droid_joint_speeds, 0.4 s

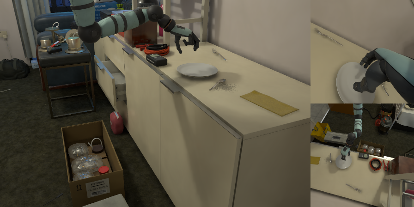R joints -15 1 106 44 -53 -12, 502 5 841, 23 -4 -97, 91 -34 23, 55, tips 15 12 125, 24 82 126, 5 81 125, -11 40 66, -27 38 59. Torso joints 454. Base. Camera -130 -1235 1228, 31 84 -44, 94 -35 -1

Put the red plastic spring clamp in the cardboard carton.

[-0.24, -0.07, 0.08, -0.33, 0.04, -0.22, 0.43, 0.000, 0.000, 0.000, 0.000, 0.000, 0.000, 0.000, 0.000, 0.000, 0.000, 0.000, 0.000, 0.000, 0.000, 0.000, 0.000, 0.000, 0.000, 0.000]
